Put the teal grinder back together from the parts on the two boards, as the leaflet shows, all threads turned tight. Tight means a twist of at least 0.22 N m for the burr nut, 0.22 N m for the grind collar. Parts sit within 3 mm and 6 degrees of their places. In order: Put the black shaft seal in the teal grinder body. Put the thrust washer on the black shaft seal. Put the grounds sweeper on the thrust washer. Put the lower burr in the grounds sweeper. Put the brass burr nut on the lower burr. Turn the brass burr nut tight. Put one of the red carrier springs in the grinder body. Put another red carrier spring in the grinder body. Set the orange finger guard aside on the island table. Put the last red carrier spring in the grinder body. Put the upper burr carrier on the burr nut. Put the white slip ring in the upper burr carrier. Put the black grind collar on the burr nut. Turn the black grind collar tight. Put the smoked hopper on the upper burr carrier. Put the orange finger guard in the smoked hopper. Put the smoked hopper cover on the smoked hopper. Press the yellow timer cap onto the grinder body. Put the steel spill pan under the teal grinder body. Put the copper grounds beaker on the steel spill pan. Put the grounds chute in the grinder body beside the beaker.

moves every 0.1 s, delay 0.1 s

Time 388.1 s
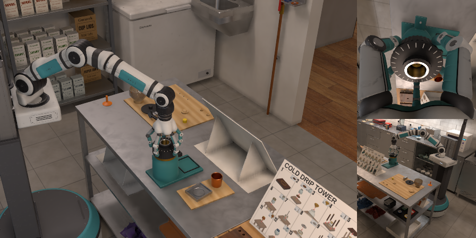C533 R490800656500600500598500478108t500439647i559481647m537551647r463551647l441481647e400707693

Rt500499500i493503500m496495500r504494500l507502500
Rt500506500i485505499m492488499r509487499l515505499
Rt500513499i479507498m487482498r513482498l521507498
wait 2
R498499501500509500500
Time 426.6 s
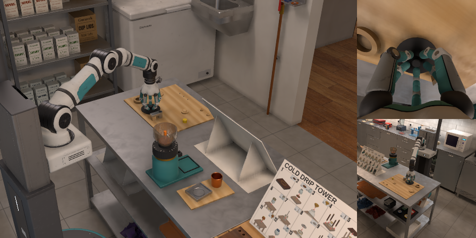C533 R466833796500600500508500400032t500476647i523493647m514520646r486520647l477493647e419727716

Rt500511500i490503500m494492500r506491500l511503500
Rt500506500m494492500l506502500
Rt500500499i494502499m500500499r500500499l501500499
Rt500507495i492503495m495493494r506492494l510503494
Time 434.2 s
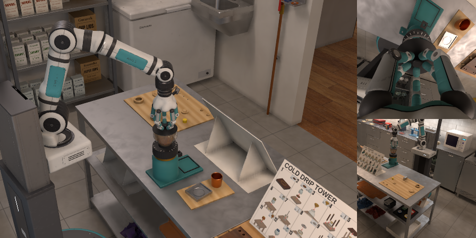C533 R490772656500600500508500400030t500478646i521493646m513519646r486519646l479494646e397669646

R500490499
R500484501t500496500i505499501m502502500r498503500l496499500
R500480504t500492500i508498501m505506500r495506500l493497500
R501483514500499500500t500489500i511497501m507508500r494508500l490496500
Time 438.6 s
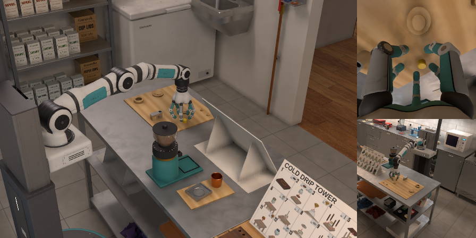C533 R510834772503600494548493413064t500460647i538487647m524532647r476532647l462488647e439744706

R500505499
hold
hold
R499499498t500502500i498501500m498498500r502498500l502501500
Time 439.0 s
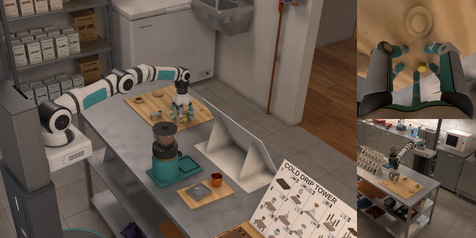C533 R510836772503600494548494413064t500460647i538487647m524532647r476532647l462488647e439746706

Rt500506500i494502500m496496500r504495500l506502500
Rt500509500i491503500m494493500r506493500l509503500
Rt500506500r504495500l506502500
Rt500506500i494502500m497495500r504495500l506502500
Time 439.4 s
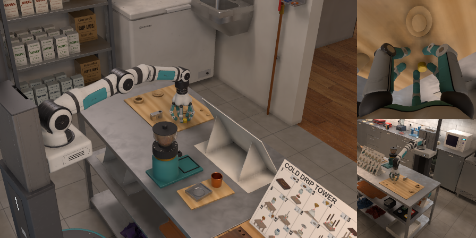C533 R510836772503600494548494413051t500467647i532489647m520528647r480527647l468490647e439746706

Rt500501499i498501499m499499499r501498499l502500499
Rt500502499i497501498m498498498r502497498l503501498
hold
Rt500502499i498501499m497497499r503497499l503501499
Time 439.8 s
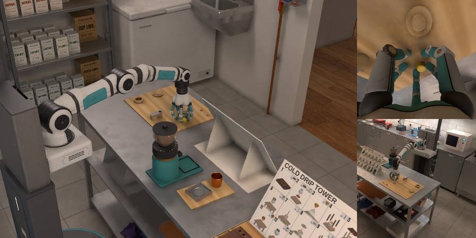C533 R510836772503600494548494413044t500470646i528491646m518524646r482524646l472491646e439746706

Rt500502500m498498500
hold
hold
hold
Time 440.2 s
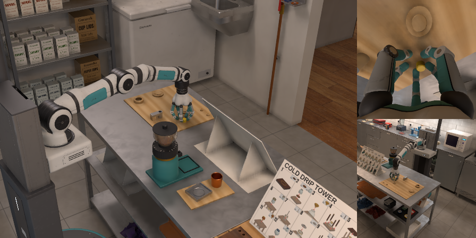C533 R510836772503600494548494413041t500472646i526492645m518523646r482522646l475492645e439746706

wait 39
R499495499
R499491498
R499488498
R499486496
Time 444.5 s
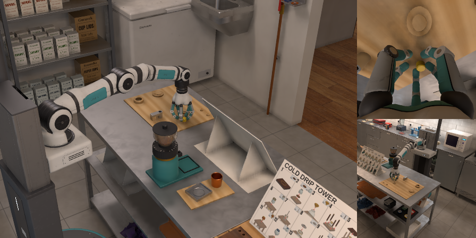C533 R510835772503600494548494413041t500472646i526492645m519523646r482522646l475492645e439745706

R495483488
R490479479500500499500
R484479471499499499500
R481481465
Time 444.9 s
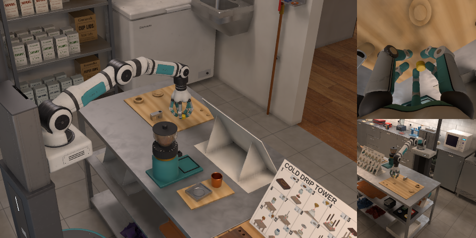C533 R508828767503600494548493413041t500472646i526492645m519523646r482522646l475492645e437731703

R479483460499499500500
R477483454498499499500
R476484451497499499500
R475485450497499499500
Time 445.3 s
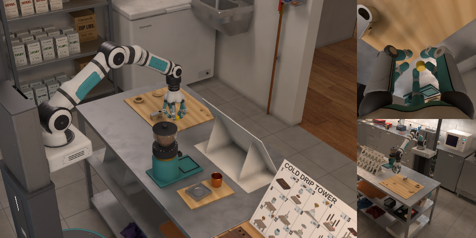C533 R499820750505600493549491413041t500472646i526492645m519523646r482522646l475492645e431707694

R475487450497498500500
R475488450497498500500
R476489450497499499500
R476489449497499499500
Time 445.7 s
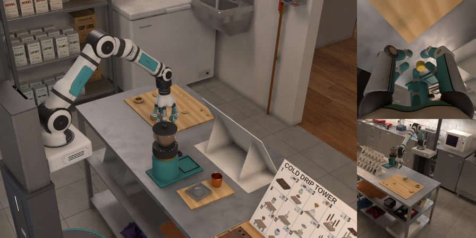C533 R489815729507599489551487415041t500472646i526492645m519523646r482522646l475492645e423690683

R476491448497499499500
R477492448498499499500
R479494449498499499500
R480496449498499500500
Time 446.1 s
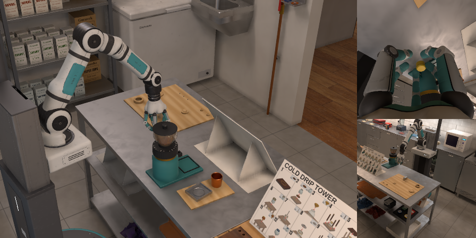C533 R478811706510599487552484416041t500472646i526492645m519523646r482522646l475492645e413679671

R484499454498499500500
R490503461
R497509470
R504514477499500500500
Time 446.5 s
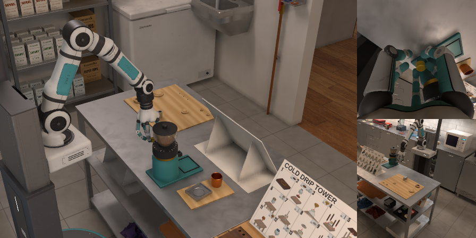C533 R472811687511598485554482418041t500472646i526492645m519523646r482522646l475492645e406674661

R507515484
R506511489
R504506494
hold
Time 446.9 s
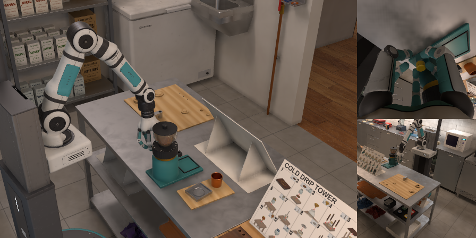C533 R474817679510598484554481418041t500472646i526492645m519523646r482522646l475492645e411675661

R500499499
hold
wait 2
R501500496
R503501494
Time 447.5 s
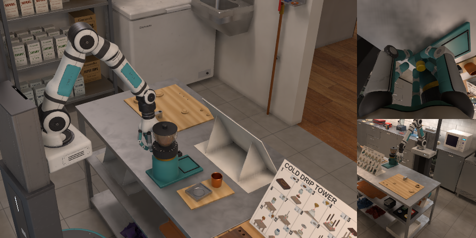C533 R475817679510598484554481418041t500472646i526492645m519523646r482522646l475492645e412676661

R504502493
R504502493
R503505495
R501508498
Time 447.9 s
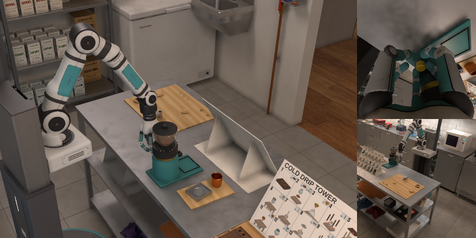C533 R476818676510598484553481418041t500472646i526492645m519523646r482522646l475492645e413676660

R499507499
R499504499
R499502499
hold
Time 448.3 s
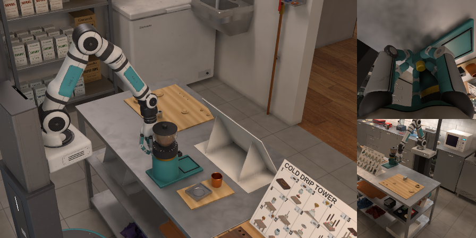C533 R477821676510598484554481418041t500472646i526492645m518523646r482522646l475492645e415678661

hold
Rt500499500r501501500l499500501
Rt500497500i503499501m499502500r500503500l497499501
Rt500495500i505498501m501504500r498505500l494498501
Rt500495501i506498502r498505501l494498501
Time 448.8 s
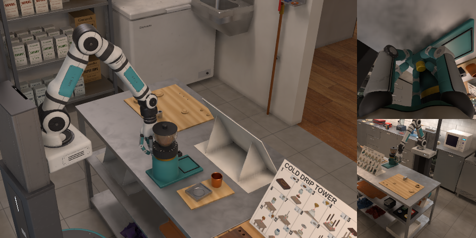C533 R477821676511598484554481418042t500471646i526492645m518523646r482522646l474492646e415678661

Rm502504501r498505501
Rm501502500r499502500
R500497499i501500500r500501500
R500493499m500501500
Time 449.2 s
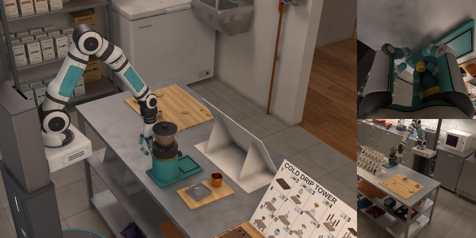C533 R477822676510598484554481418051t500466647i532490647m520527647r480527647l468490647e416678661

R499490499
R498490499499499500500
R495492498498498499500
R490496497496496497500
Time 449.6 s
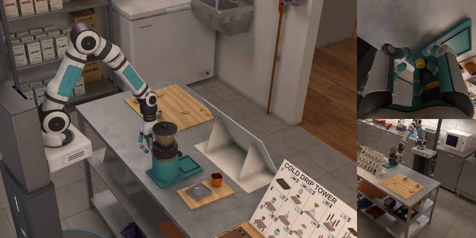C533 R476818676511598484554480418052t500466647i532490647m520527646r480528646l468490647e413676660

R487499496495495496500
R487500496495495496500
R491502497496496497500
R496505498
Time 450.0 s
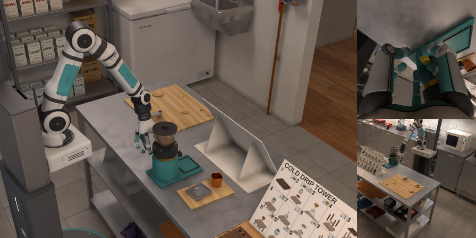C533 R472818675517596478558472423052t500466647i532490647m520527646r480528646l468490647e409675661

R499506499
R500505499
R499506498
R499506498
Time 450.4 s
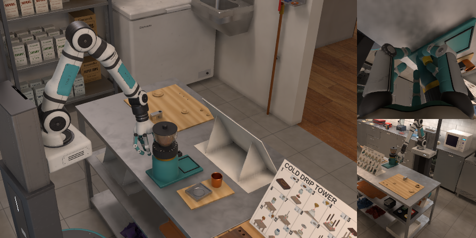C533 R471819675519595477559470425052t500466647i532490647m519528646r480528646l468490647e409675662

Rm501500502
hold
hold
R498499499m502499503
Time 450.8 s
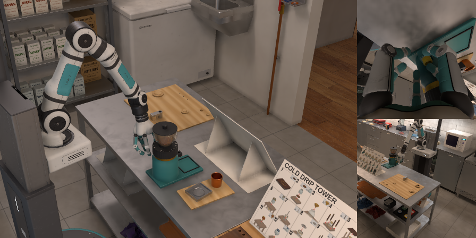C533 R471819675520595477559469425051t500466647i532490647m519528645r480528646l468490647e410675662

R497494501t500498500i501499500m503501503r499501500l498499500
R495488506501500502500t500495500i505498500m505504501r497504500l495498500
R492480511t500492500i508497500m505506499r495507500l492497500
R493465512501500501500t500490500i510497500m505508499r494508500l490497500
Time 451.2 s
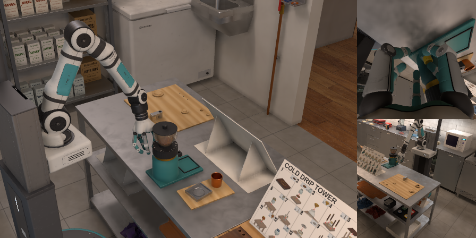C533 R470817676518596477559470425055t500464647i533489647m522529648r479529647l466489647e407674661

R495450510501500501500t500489500i511496500m506509499r493509500l489497500
R499439505502500502500t500489500i511496500m506510500r493509500l489496500
R503434501502500502500t500489500i511496500m507510500r493510500l489496500
R509433496502500502500t500489500i511496500m507510500r493510500l489496500
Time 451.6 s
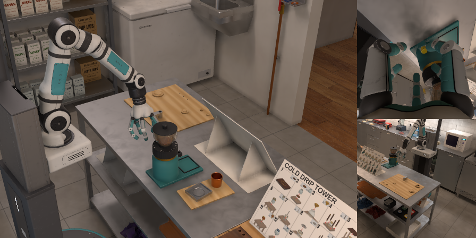C533 R468797680517596479560473424080t500451647i546485647m528539647r472539647l455485647e393669654

R514436491503500503500t500489500i511497500m507509500r493510500l489496500
R524447483503499503500
R534460475502499503500
R546472468502500503500
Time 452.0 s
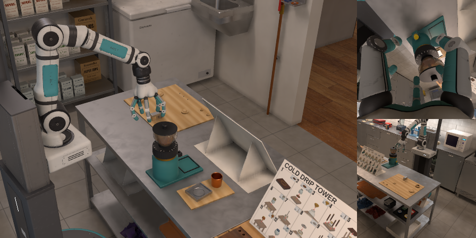C533 R474770677514598483561478424107t500438647i558481647m536549647r464550647l442481647e382667647

R554480464503500503500l499500500
R558489463503500502500
R559497464503500502500
R558509465503499502500
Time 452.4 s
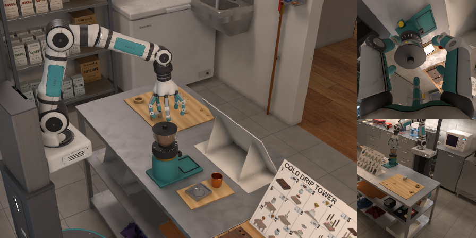C533 R496761663510599488562485423109t500437647i559481647m537550647r463551647l441480647e395669648

R554522466503499502500
R544535466502500502500
R533544466502500501500
R522552467503499501500
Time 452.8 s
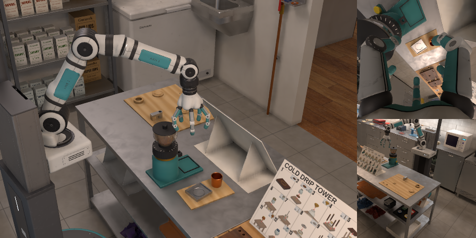C533 R519770648505600493563491423109t500437647i559481647m537550647r463551647l441480647e419678646

R513558468503499501500
R507561470502500501500
R502561471502500501500
R500558474
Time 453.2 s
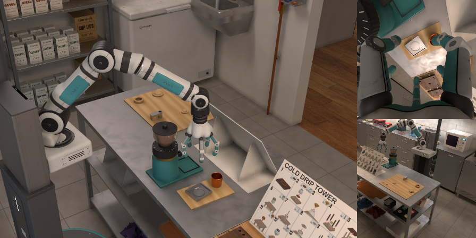C533 R527795634502600497564497423109t500437647i559481647m537550647r463551647l441480647e434688641

R500553477501500500500
R499545484501500500500
R499535491
R499523497500500500500
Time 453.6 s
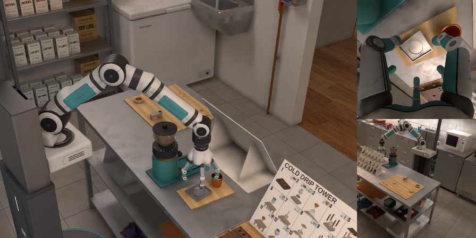C533 R527819625500600500564500424109t500437647i559481647m537550647r463551647l441480647e444698635

R499513500
R499506501
hold
hold
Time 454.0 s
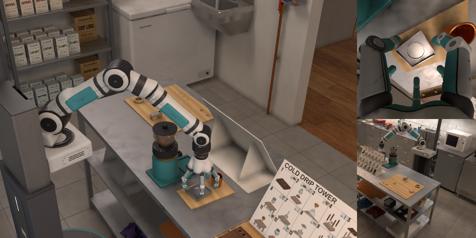C533 R528826624500600500564500424109t500437647i559481647m537550647r463551647l441480647e447702634

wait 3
R498498501
hold
R498499501
hold
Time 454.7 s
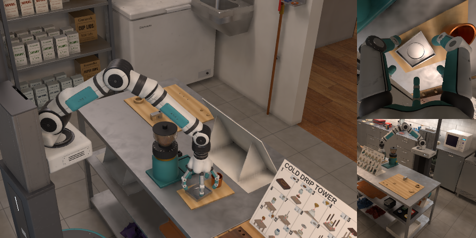C533 R527826624500600500564500424109t500437647i559481647m537550647r463551647l441480647e446702635

hold
R500507500t500501500m500500499r500499500l501500500
R500515499500499500500t500503500i495501500m497496500r503495500l505502500
R500518499t500501500i499500500m499500500r500499500l501500500
